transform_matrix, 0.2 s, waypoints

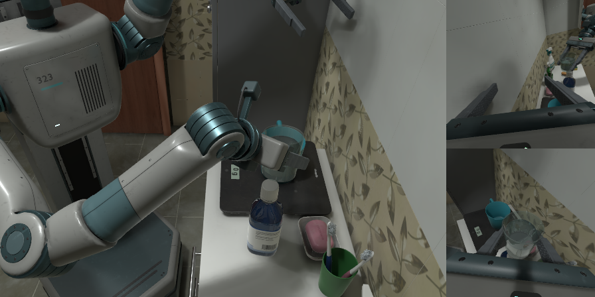R 635 208 277, 0 76 -65, 99 9 10, 76. L 488 518 431, 91 -27 -31, -34 -93 -17, 128. Camera 946 -275 786, -54 52 -66, 69 72 1
right matrix: -0.133 0.991 -0.001 0.635 0.646 0.088 0.758 0.208 0.751 0.100 -0.652 0.277; gripper: 0.076
left matrix: 0.245 -0.338 0.908 0.488 -0.260 -0.926 -0.275 0.518 0.934 -0.169 -0.315 0.431; gripper: 0.128

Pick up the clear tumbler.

right matrix: -0.291 0.954 -0.077 0.620 0.660 0.258 0.706 0.252 0.693 0.155 -0.704 0.268; gripper: 0.062
left matrix: 0.244 -0.339 0.909 0.488 -0.260 -0.925 -0.275 0.518 0.934 -0.170 -0.314 0.431
